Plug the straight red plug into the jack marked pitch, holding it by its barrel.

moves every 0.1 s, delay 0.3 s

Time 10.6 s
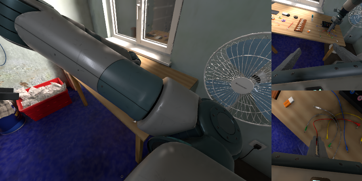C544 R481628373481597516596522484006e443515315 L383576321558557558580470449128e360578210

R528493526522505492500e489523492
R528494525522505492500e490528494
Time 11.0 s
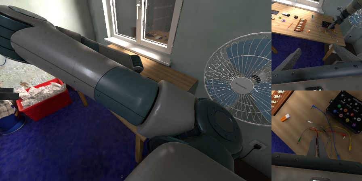C544 R490626381490592538597518483006e439522311 L383576321558557558580470449128e360578210

R527494525522504492500e489542497
R527495524522504492500e491543499
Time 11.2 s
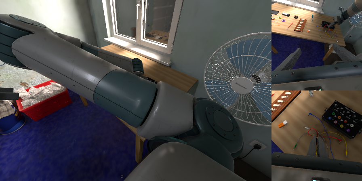C544 R495625387496585552597516482006e437525310 L383576321558557558580470449128e360578210

R527495524522504492500e493548500
R527495524522503492500e493549501
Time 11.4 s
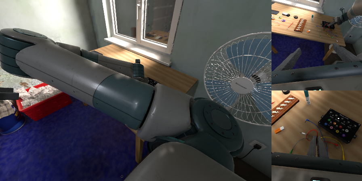C544 R500624391500578562597514482006e435531310 L383576321558557558580470449128e360578210

R528495525522503491500e495558500
R528495525523503491500e499566499
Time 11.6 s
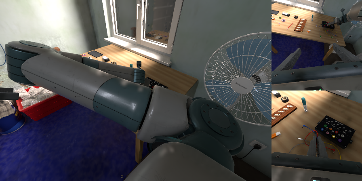C544 R503623394504572569597512481006e434538310 L383576321558557558580470449128e360578210

R529495526523503491500e501574496
R530496526523503491500e507578497
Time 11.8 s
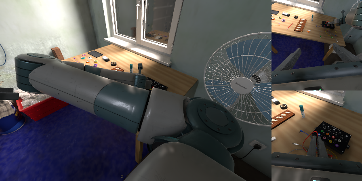C544 R508623399510560579598510481006e433546311 L383576321558557558580470449128e360578210

R531497528522502491500e512580499
R532499529521502492500
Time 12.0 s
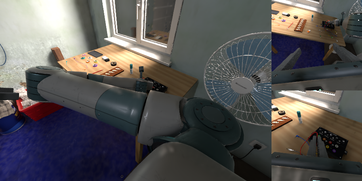C544 R513622404514549586598507480006e433556311 L383576321558557558580470449128e360579210

R532502529519501493500
R530506526516501494500
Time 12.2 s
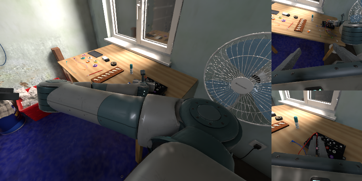C544 R518621408517537591598505479006e433568311 L383576321558557558580470449128e360578210

R525510523513501495500
R520511517509501496500
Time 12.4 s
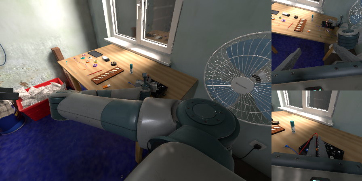C544 R523621414520525595598503479006e436580312 L383576321558557558580470449128e360578210

R514510512506500497500
R510506507504500498500
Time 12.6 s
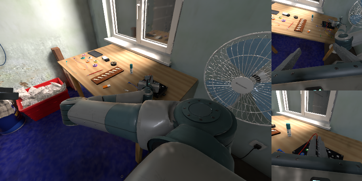C544 R527622418521516597598501479006e440592313 L383576321558557558580470449128e360578210

R505503504
hold
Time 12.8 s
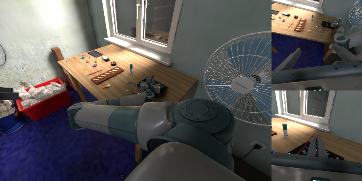C544 R530624421522510597598500478006e444600314 L383576321558557558580470449128e360578210

hold
hold
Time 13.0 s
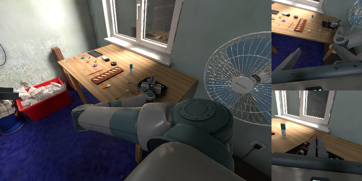C544 R532625422521509597598500479006e446604314 L383576321558557558580470449128e360578210

hold
hold
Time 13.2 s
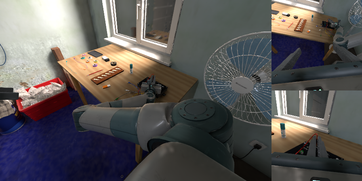C544 R532626423522508597598500478006e447605314 L383576321558557558580470449128e360578210

hold
hold
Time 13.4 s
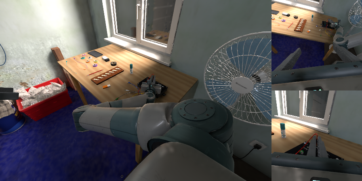C544 R532626423522508597598500478006e447605314 L383576321558557558580470449128e360578210

hold
hold
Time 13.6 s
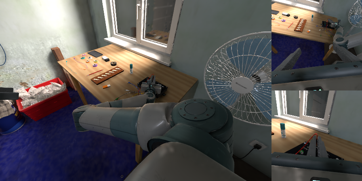C544 R532626423522508597598500478006e447605314 L383576321558557558580470449128e360578210

hold
hold
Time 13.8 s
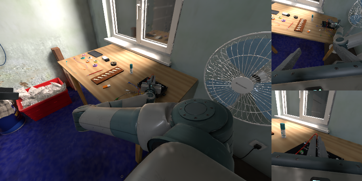C544 R532626423522508597598500478006e447605314 L383576321558557558580470449128e360578210

hold
hold
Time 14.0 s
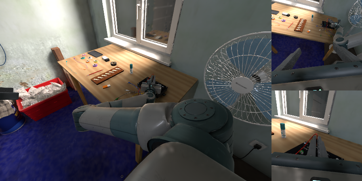C544 R532626423522508597598500478006e447605314 L383576321558557558580470449128e360578210

hold
hold
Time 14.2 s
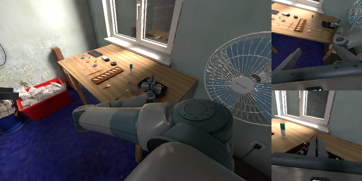C544 R532626423522508597598500478006e447605314 L383576321558557558580470449128e360578210

hold
R501501500
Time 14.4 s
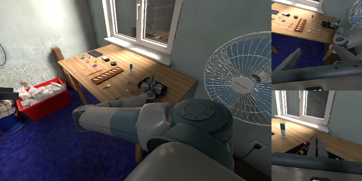C544 R532626423522508597598500478006e447605314 L383576321558557558580470449128e360578210

R500503500501500500500
R500504500
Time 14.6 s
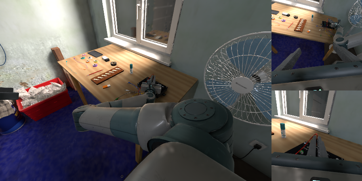C544 R532626423522508597598500478006e447605314 L383576321558557558580470449128e360578210

R500505500
R500505500
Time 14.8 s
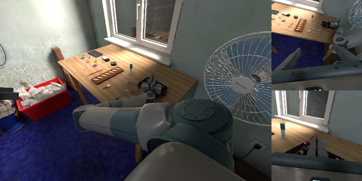C544 R532626423521508597598500478006e447605314 L383576321558557558580470449128e360578210

R501505499
R501504499
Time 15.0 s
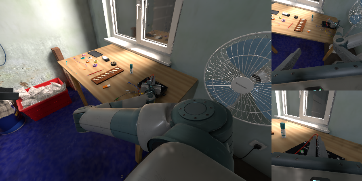C544 R532627423521507597598500478006e447606314 L383576321558557558580470449128e360578210

R501504499
R500503500
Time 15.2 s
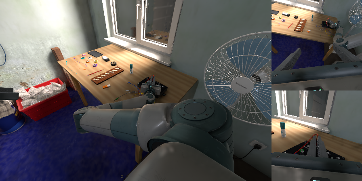C544 R532628423522507597598500478006e447607313 L383576321558557558580470449128e360578210

R500503500
R500503500
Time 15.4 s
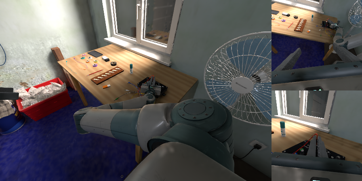C544 R532629423522507597598500478006e447608313 L383576321558557558580470449128e360578210

R501503499
R501504499
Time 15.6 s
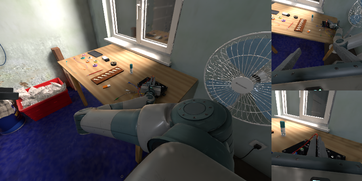C544 R532629423522507597598500478006e448608313 L383576321558557558580470449128e360578210

hold
R501503499
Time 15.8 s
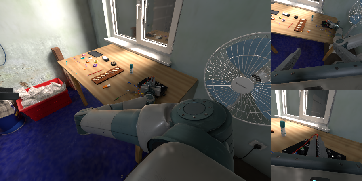C544 R532630423522507597598500478006e448608313 L383576321558557558580470449128e360578210

hold
hold
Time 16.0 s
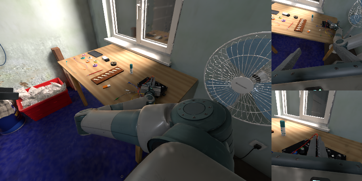C544 R532630423521506597598500478006e448609312 L383576321558557558580470449128e360578210

hold
hold
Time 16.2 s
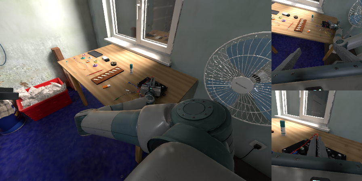C544 R532630423521506597598500478006e448609312 L383576321558557558580470449128e360578210

R500504500499500501500
R500506500
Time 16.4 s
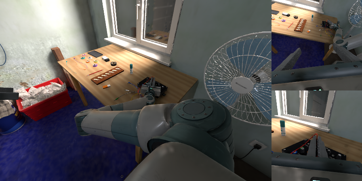C544 R532631423521506597598500478006e448610312 L383576321558557558580470449128e360578210

R501508500
R501508500
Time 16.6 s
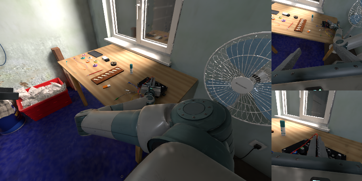C544 R532631423521506597598500478006e448610312 L383576321558557558580470449128e360578210

R500509499498500500500
R500510499
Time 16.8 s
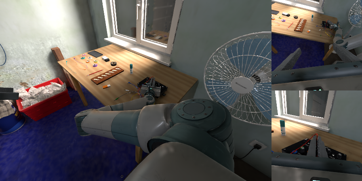C544 R532631423522506597598500478006e448610312 L383576321558557558580470449128e360578210

R500511499
R501511499
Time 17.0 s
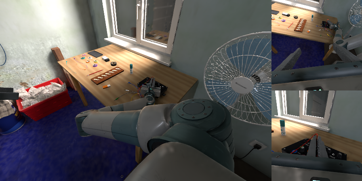C544 R532632423521506598598501478006e449611312 L383576321558557558580470449128e360578210

R501511499
R501509499
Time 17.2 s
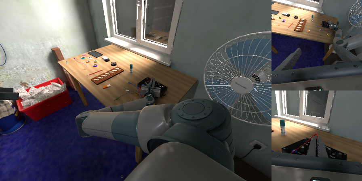C544 R532632424522506597598500478006e449611312 L383576321558557558580470449128e360578210

hold
hold
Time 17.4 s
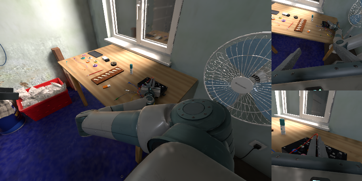C543 R532633424522508597598500478006e449611312 L383576322558557558580470449128e360578210

R501505499
R501502499e499497500
R501500500e499496501
hold
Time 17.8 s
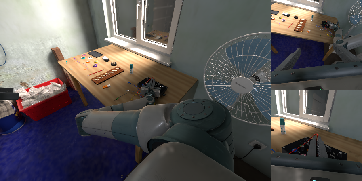C543 R532633424522508597598500478006e449610313 L383576322558557558580470449128e360578210

R501499500
R501499500501500500510
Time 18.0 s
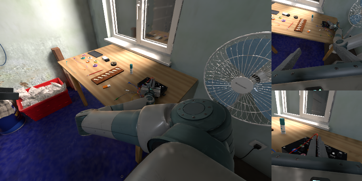C544 R532633423522508597598500478006e449610313 L383576321558557558580470449128e360578210

R501499500501500500508
hold
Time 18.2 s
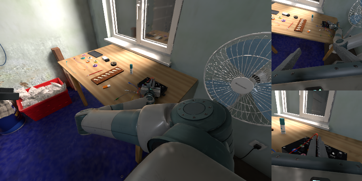C544 R532633423522508597598500478006e448609313 L383576321558557558580470449128e360579210

hold
R501499498
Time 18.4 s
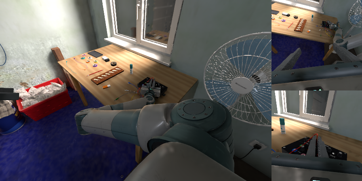C544 R532633423522508597598500478016e448609313 L383576321558557558580470449128e360579210

R500498495500500501500
R499496491498500501500
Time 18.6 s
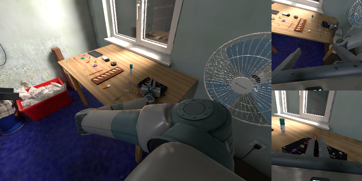C544 R532633423522508597598500478014e448609313 L383576321558557558580470449128e360579210

R497492486495501502500
R495488481491502503500
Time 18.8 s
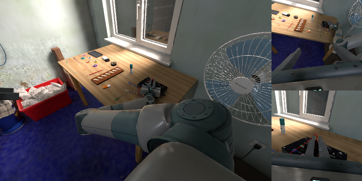C544 R532633423522508597598500478014e448609313 L383576321558557558580470449128e360579210

R494485476486503504500
R494482474483504505511
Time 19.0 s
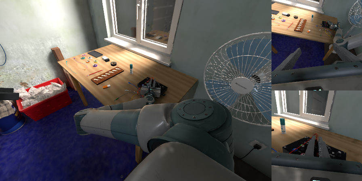C544 R532633421522510597598500478014e448608312 L383576321558557558580470449128e360579210

R493480474480504506500
R494480476479504507526
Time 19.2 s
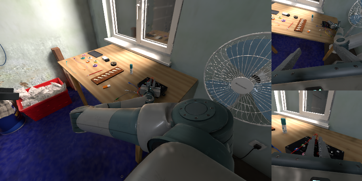C544 R531631418523515596597501477014e445604312 L383576321558557558580470449128e360579210

R494479478479504507500
R495479480479504507500
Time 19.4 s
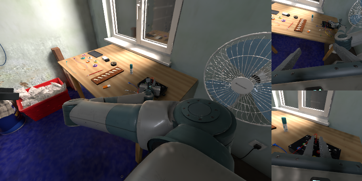C544 R530628414524525594597501475025e441594314 L383576321558557558580470449128e360579210

R495479482480504506500
R496481484482503505500
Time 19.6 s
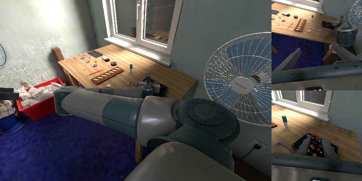C544 R528625410525537589596501473045e438580317 L383576321558557558580470449128e360579210

R497485488486502504500
R498489491490502503500
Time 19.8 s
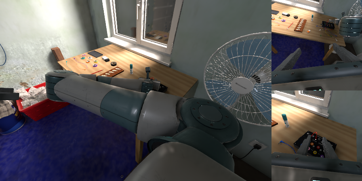C544 R527621407526548584595501470045e437564320 L383576321558557558580470449128e360579210

hold
hold
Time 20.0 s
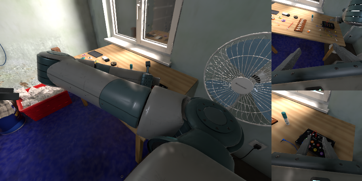C544 R526618404526557578595501468045e437549322 L383576321558557558580470449128e360579210

R501498499
hold
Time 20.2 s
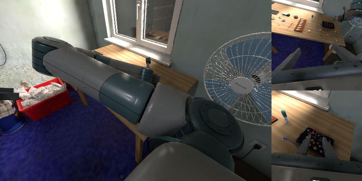C544 R526616403526562574595500467045e439539323 L383576321558557558580470449128e360579210

hold
hold
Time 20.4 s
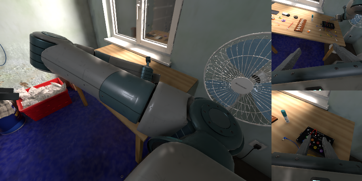C544 R526616403526563574594500467045e440536323 L383576321558557558580470449128e360579210

hold
hold
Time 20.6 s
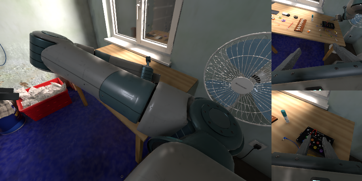C544 R526616403526563574594500467045e440536323 L383576321558557558580470449128e360579210

hold
hold
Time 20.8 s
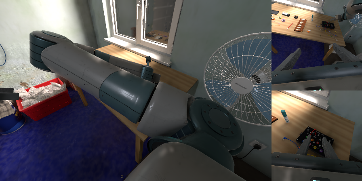C544 R526616403526563574594500467045e440535323 L383576321558557558580470449128e360579210

hold
hold
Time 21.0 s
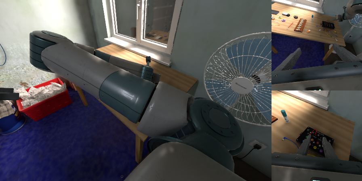C544 R526616403526563574594500467045e440535323 L383576321558557558580470449128e360579210

hold
hold
